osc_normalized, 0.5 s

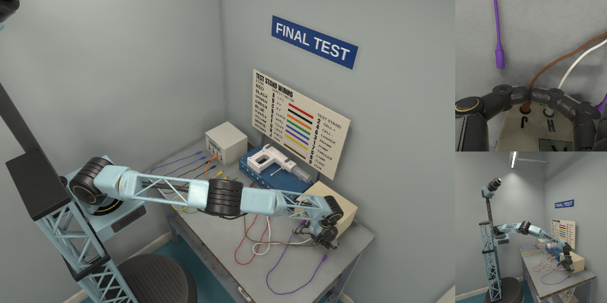R 721 -595 37, 9 2 -100, -15 99 1, 0, tips 0 -14 160, 30 116 164, 0 8 161, -30 96 176. Camera -35 -910 1326, 45 56 -69, 76 -65 -4

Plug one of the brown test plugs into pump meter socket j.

[-0.009, -0.010, 0.006, -0.009, -0.011, -0.004, 0.75, 0.000, -0.098, 0.044, 0.000, 0.000, 0.000, 0.000, 0.085, 0.046, 0.000, 0.000, 0.000]
